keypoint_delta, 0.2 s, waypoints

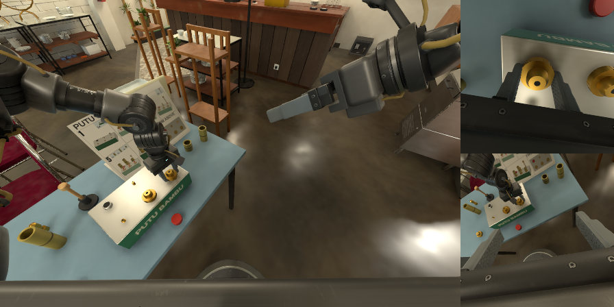R 115 167 256, -58 68 44, 71 16 69, 110. L -236 539 350, 0 100 0, -62 0 -78, 44. Base. Camera 647, 0 76 65, 100 0 0

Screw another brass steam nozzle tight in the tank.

R500500500 L500499500491500528508500474 B499500501
